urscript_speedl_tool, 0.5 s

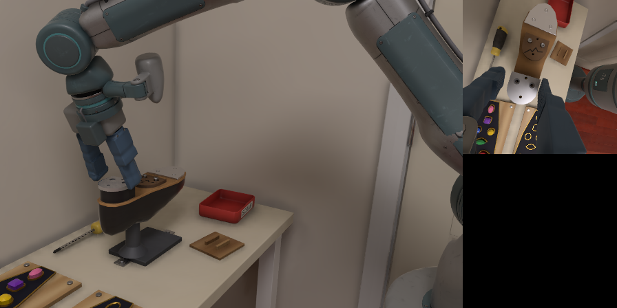R -162 264 719, 25 92 30, 88 -9 -46, 61. Camera 438, 1 28 96, 100 -4 0

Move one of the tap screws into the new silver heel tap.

speedl(in_tool([0.089, -0.008, -0.009, 0.80, 0.72, -0.40]), a=5)
rq_move(182)
